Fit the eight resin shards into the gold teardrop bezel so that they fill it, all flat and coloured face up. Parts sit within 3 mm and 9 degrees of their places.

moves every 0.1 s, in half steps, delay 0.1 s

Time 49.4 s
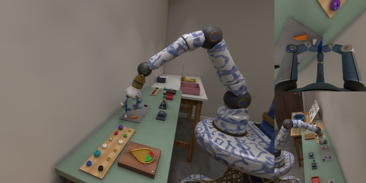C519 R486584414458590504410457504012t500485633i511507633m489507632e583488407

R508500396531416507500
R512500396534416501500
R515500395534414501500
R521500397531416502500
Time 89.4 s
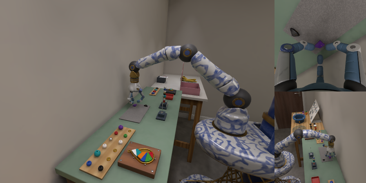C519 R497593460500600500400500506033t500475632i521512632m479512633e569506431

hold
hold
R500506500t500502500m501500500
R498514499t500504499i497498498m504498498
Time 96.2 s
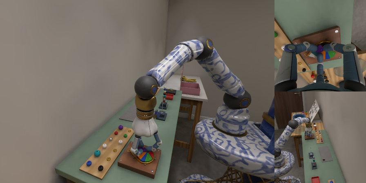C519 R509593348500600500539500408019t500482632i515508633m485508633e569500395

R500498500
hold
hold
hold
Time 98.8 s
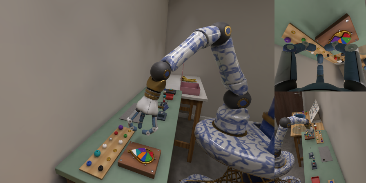C519 R504580364467594489488485402026t500479633i518511633m482510633e588485402

R486498596467586513500
R487498597468586502500
R490500596467584497500
R494500596467584497500
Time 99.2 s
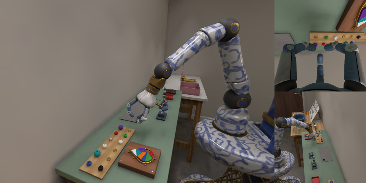C519 R501580386454589494434461436026t500479633i518511633m482510633e597481404

R500500595469584498500
R504500595469584498500
R507500595469584501500
R512498595469584501500
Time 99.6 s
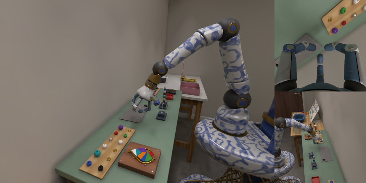C519 R501580407454589501411454500026t500479633i518511633m482510633e598481406

R514498594468584502500
R519500594469584505500
R523500592469584505500
R527500592468586502500
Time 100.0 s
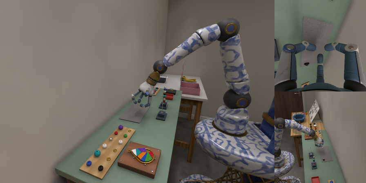C519 R505580428455589509434460563026t500479633i518511633m482510633e599480408

R531502590469586493500
R532504588468586484500
R531514581469582475500
R529524573470578468500
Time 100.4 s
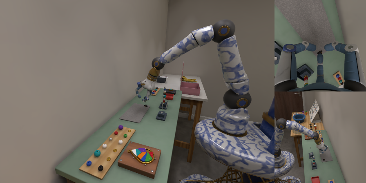C519 R512581448470595511487484598026t500479633i518511633m482510633e597482410

R525532561475564467500
R520536544482546468500
R513540526488528477500
R506540513494514487500
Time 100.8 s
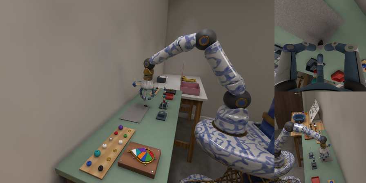C519 R518588459497600502529499596026t500479633i518511633m482510633e582490416

R502524504498506496500
hold
R500500500
hold
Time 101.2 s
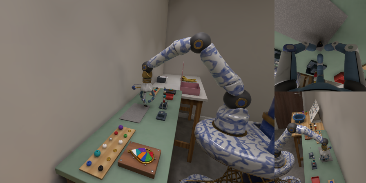C519 R518593460500600500533500594026t500479633i518511633m482510633e577494418

hold
R498506499t500501499i498499499m502499499
R497514498t500503499i496498498m504498498
R498520499t500501499i499499499m501499499
R500520500t500502499i497498498m503498498
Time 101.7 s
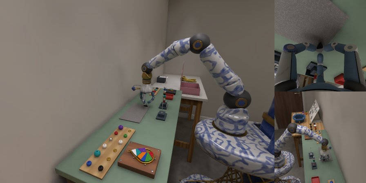C519 R518595460500600500533500594022t500481632i516509632m484509632e577494418

R500516500t500501501i500500501m500500501
R498510499t500501500i499499500m501499500
R500504500t500501499i498499499m503499499
R500502500t500500501i500500501m500500501
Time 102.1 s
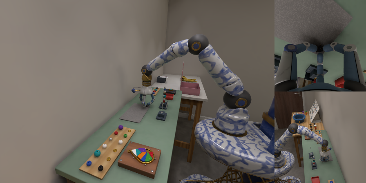C519 R517598460500600500533500594019t500482632i515509632m485509632e575496419

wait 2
Rt500502500i498499500m502499500
Rt500505500i496498500m504498500
Rt500505500i496498500
Rt500505500i496498500m504498500
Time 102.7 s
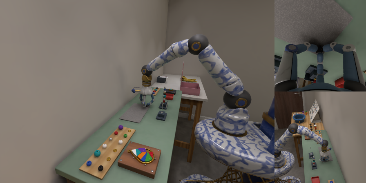C519 R517598460500600500533500594015t500484633i514508633m487508632e575496419

Rt500505500i496497500m504497500
Rt500501498i497498498m503498498
Rt500502497i496497496m504497496
hold
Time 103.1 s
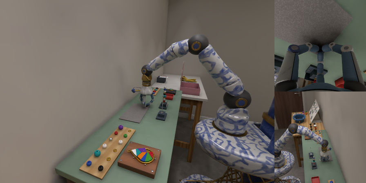C519 R517598460500600500533500594011t500487634i512507634m488507634e575496419

hold
hold
R500492500
R500480500
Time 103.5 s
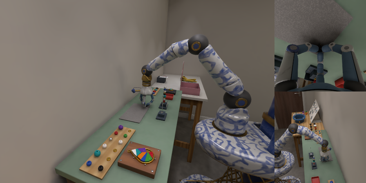C519 R517598460500600500533500594012t500486633i512507633m489507633e575496419

R499464497502498504500
R497452489505492507500
R488454472509478517500
R481460454516464528500
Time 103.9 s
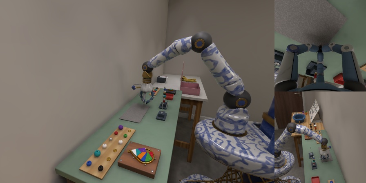C519 R517591459497600502530499595012t500486633i512507633m489507633e579492417

R473470431523448532500
R468480412526434534500
R467488397527424530500
R471494391528420523500
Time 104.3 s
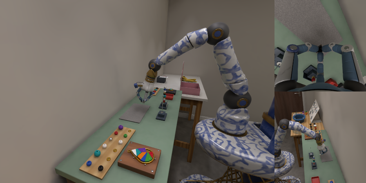C519 R510584445471595511493486599012t500486633i512507633m489507633e593483410

R473498387528420512500
R478500387525422501500
R483500386524422498500
R488500386524422498500
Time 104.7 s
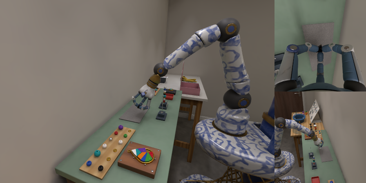C519 R504584420456589507441465572012t500486633i512507633m489507633e598481405

R494500383526420499500
R501500384525422501500
R508498384525422501500
R514500385524422498500
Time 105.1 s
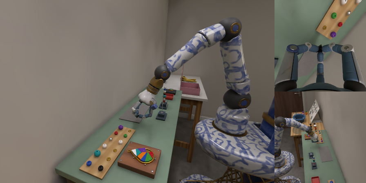C519 R503584394455589498412456517012t500486633i512507633m489507633e598481402

R518502386525420489500
R522502388526420480500
R524506391526422471500
R527512402526428464500
